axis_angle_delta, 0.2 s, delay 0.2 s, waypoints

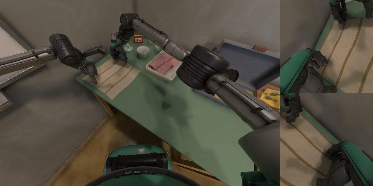R 661 74 48, -8 -12 -99, 52 84 -14, 60, tips 15 10 125, 21 84 126, 4 84 125, -12 84 122, -27 86 110. L 523 199 49, -14 -3 -99, -95 -26 14, 60, tips 15 -9 125, 21 -84 125, 4 -84 125, -13 -85 122, -27 -83 111. Base. Head -4 44. Camera 181 -6 422, 53 -5 -85, -7 -100 2

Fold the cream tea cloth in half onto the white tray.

right position: 0.1 0.0 -2.0; rotation: -0.42 -0.74 -0.53 0.2; gripper: 6.0; thumb: 0.0 0.0 0.0; index: 0.0 0.0 0.0; middle: 0.0 0.0 0.0; ring: 0.0 -0.1 0.0; little: 0.0 0.0 0.0
left position: 0.0 0.0 -2.0; gripper: 6.0; thumb: 0.0 0.0 0.0; index: 0.0 0.0 0.0; middle: 0.0 0.0 0.0; ring: 0.0 0.0 0.0; little: -0.1 -0.3 -0.2
base: 0.0 0.0 0.0
head: 0.2 -0.1
